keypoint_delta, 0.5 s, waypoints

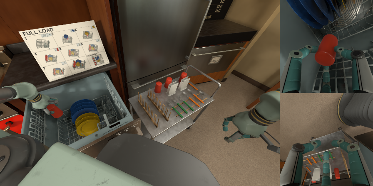R 402 474 177, 0 100 0, -94 0 34, 34, tips 0 -25 146, 22 12 146, -21 12 147. L -612 617 411, -12 97 20, 49 23 -84, 49, tips 0 31 146, 28 -17 146, -29 -17 146. Base. Head 20 48. Camera 915, 0 74 67, 100 0 0

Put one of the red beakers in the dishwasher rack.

R500500500505500498496500501i500500501m500500500 L500618501493497513508503488t500488496i483508494m517508494 B500500500
